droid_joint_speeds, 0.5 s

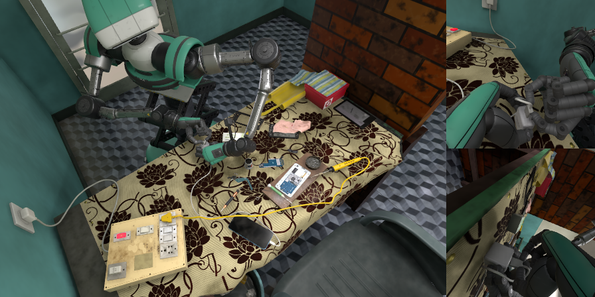R joints 72 -3 -93 105 33 -27 -53, 264 346 62, 51 78 -36, -84 54 -2, 3, tips 16 34 106, 18 59 109, 7 45 62, -10 43 56, -22 42 51. L joints 71 116 -92 115 -22 63 124, 267 340 28, -42 -63 -65, -83 55 1, 32, tips 15 -20 125, 25 -67 126, 10 -68 126, -10 -43 56, -22 -41 51. Torso joints 133. Camera 799 755 937, -50 -30 -81, -44 90 -7

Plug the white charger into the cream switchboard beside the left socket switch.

[0.01, 0.02, 0.00, 0.00, 0.01, 0.02, 0.00, 1.00, 0.000, 0.000, 0.000, 0.000, 0.000, 0.000, 0.000, 0.000, 0.000, 0.000, 0.000, 0.000, 0.000, 0.000, 0.000, 0.00, 0.00, 0.00, 0.00, 0.00, 0.00, 0.00, 0.82, 0.000, 0.000, 0.000, 0.000, 0.000, 0.000, 0.000, 0.000, 0.000, 0.000, 0.000, 0.000, 0.000, 0.000, 0.000, 0.000]
